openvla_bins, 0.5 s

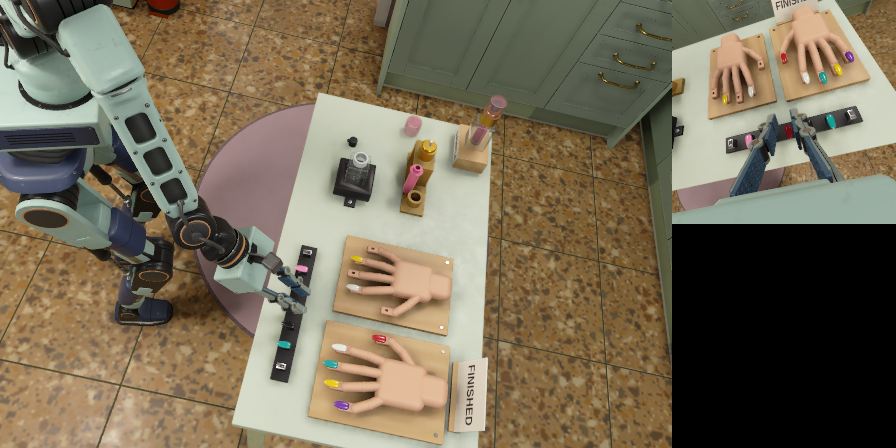R -72 137 1004, 53 51 68, -18 85 -49, 24. Camera 1021, 13 -47 -87

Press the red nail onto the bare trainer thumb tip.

123 130 128 128 128 128 44
